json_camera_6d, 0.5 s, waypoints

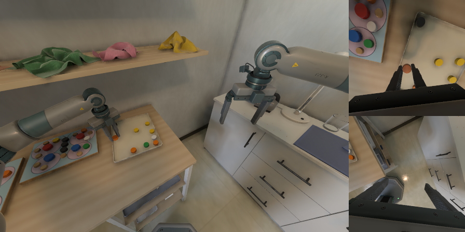R 277 21 507, 0 76 65, 100 1 -1, 128. L -342 119 664, 0 76 65, 61 -52 60, 30. Base. Camera 585, 0 -76 -65
{"right": {"position": [0.277, 0.021, 0.507], "rotation": [0.012, -0.648, 0.762, 1.000, 0.009, -0.009], "gripper": 0.128}, "left": {"position": [-0.342, 0.119, 0.664], "rotation": [-0.792, -0.399, 0.462, 0.610, -0.515, 0.602], "gripper": 0.030}, "base": [0.000, 0.000, 0.000]}

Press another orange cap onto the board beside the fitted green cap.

{"right": {"position": [0.277, 0.021, 0.507], "rotation": [0.012, -0.647, 0.762, 1.000, 0.007, -0.010], "gripper": 0.128}, "left": {"position": [-0.466, 0.158, 0.617], "rotation": [-0.610, -0.514, 0.604, 0.793, -0.397, 0.462], "gripper": 0.000}, "base": [0.000, 0.000, 0.000]}
